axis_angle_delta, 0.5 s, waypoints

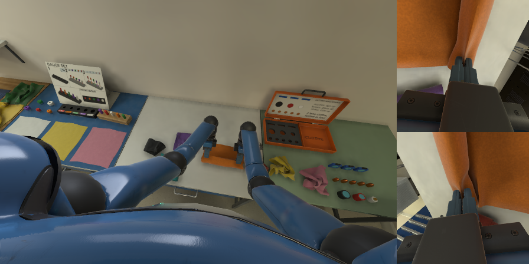R 456 -167 847, -45 0 -89, 89 0 -45, 7. L 459 25 849, -45 -1 -89, -89 0 45, 4. Base. Head 10 58. Camera 98 12 1688, 52 9 -85, 17 -98 0

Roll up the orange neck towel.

right position: 1.2 0.0 -1.1; rotation: -0.41 -0.91 -0.01 0.9; gripper: 0.6
left position: 1.4 0.0 -1.1; rotation: 0.10 -0.99 -0.05 0.5; gripper: 0.0
base: 0.0 0.0 0.0
head: 0.1 0.0
